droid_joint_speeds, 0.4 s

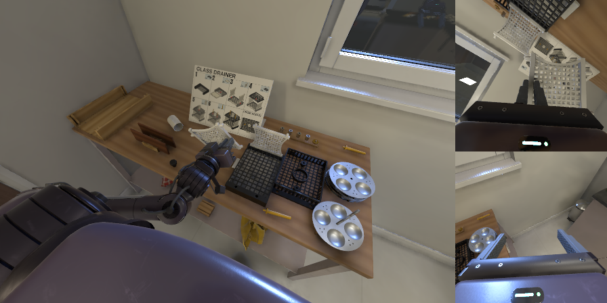R joints 67 123 -54 136 -56 -16 -47, 411 -498 357, 69 -34 -64, -43 -90 1, 110. L joints -6 57 -45 138 54 -38 49, 478 209 234, 97 1 -23, -12 88 -46, 11. Torso joints 780. Base. Head 27 50. Camera 121 33 666, 57 29 -77, 45 -89 0

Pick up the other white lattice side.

[0.00, 0.00, 0.00, 0.00, 0.00, 0.00, 0.00, 0.00, -0.17, 0.10, -0.07, 0.06, -0.13, 0.44, 0.73, 1.00, 0.001, 0.000, 0.000, 0.000, 0.00, 0.00]
